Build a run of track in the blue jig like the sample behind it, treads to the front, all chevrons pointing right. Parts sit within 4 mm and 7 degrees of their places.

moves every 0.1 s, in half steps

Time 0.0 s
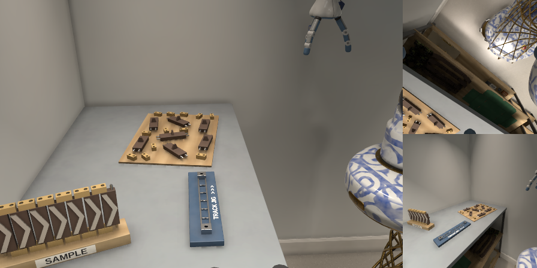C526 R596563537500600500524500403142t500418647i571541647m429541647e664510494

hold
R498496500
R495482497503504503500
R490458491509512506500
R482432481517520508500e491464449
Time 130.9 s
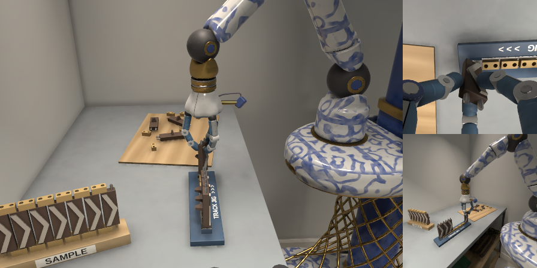C526 R503606452500600499450500413020t500482646i515508646m484509646e564500484

Rt500502500i499500500m501500500
Rt500504500i496498499m504498499
Rt500506498i492496496m509495496
Rt500507497i488494494m512493494
Ri489494494
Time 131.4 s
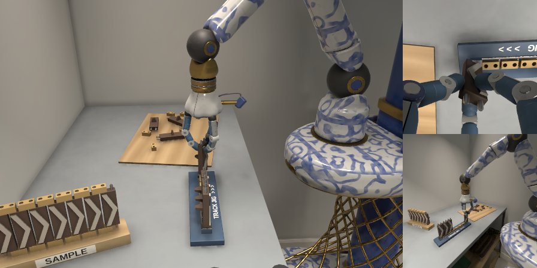C526 R503606452500600499451500413015t500485646i513507646m486508646e564500484

Rm511495495
Ri490495495
hold
hold
R500488500
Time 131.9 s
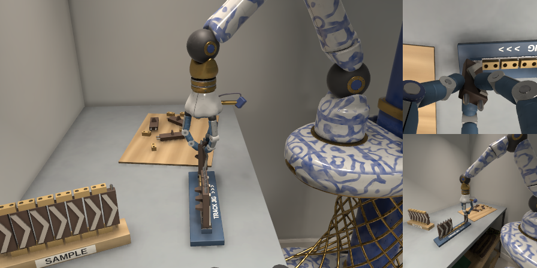C526 R503606452500600499451500413015t500485646i513507646m486508646e564500484

R500478498
R501470488500494500500
R501470471502484500500
R501482445502470500500
R502494422502458500500
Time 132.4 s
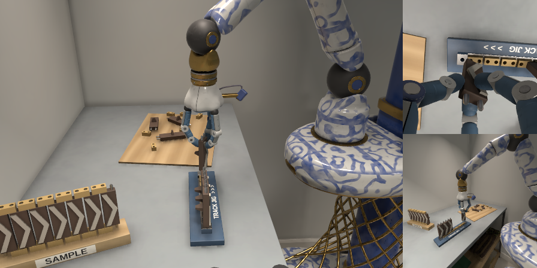C526 R503600444500600500465500406015t500485646i513507646m486508646e565499482

R501500410502452500500
R500502412502452500500t500507497i489496495
R502504431502462500500e470520479
R501504453501476502500
R499502477500488502500
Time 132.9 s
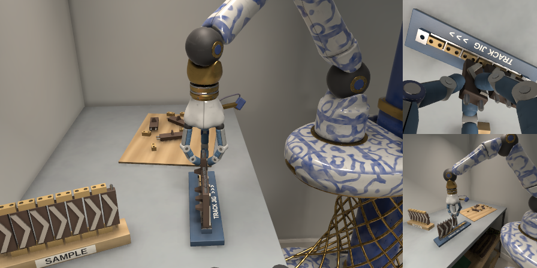C526 R503601426499600503498503400015t500485646i513507646m486508646e557505476

hold
hold
hold
R501504496
R499510494
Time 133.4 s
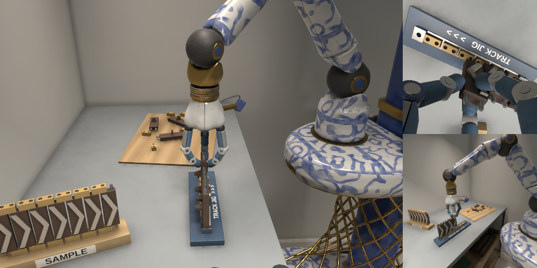C526 R503601425499600502499502400015t500485646i513507646m486508646e557505475

R499512494
R500508498t500506497i489496495m512496494
R500508500
R500510502
R500514500
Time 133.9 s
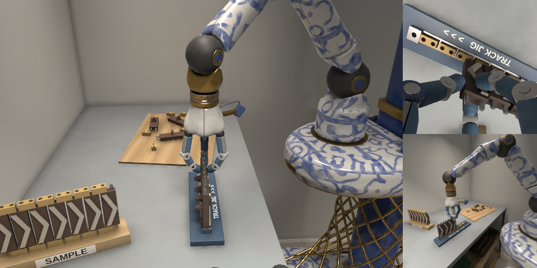C526 R503604424499600502498502400015t500486645i513507646m486509646e555506474

R500514500
R500510500
hold
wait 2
Rt500503499i494498498m506498498
Rt500500501i499500500m501500500
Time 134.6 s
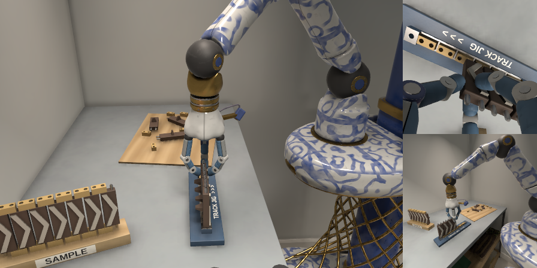C526 R503606424499600502498502400015t500485646i514507646m486509646e555507474

Rt500499500i501500500m499500500
Rt500499500i501501500m499501500
Rt500498499i502501499m499501499
Rt500497500i502502500m498502500
Rt500497500i503502500m497502500
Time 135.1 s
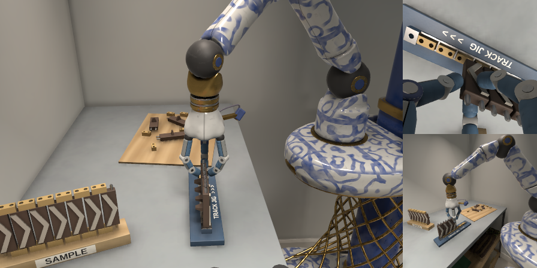C526 R503606424499600502498502400021t500482646i516509646m484510646e555507474

Rm498501500
Rt500498500i502501500
Rt500498500i501501500m499500500
Rt500498500i501501500
hold
Rm499500500
Rt500499500
hold
R500490500t500493500i506503500m494503500
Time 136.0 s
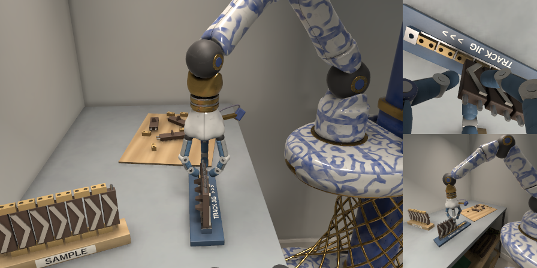C526 R503606424499600502498502400029t500478646i519511646m481511646e555507474

R500474502t500492500i507504500m493504500
R497456512500508500500
R494440525500520500500
R486448550500538500500
R480476577500560500500
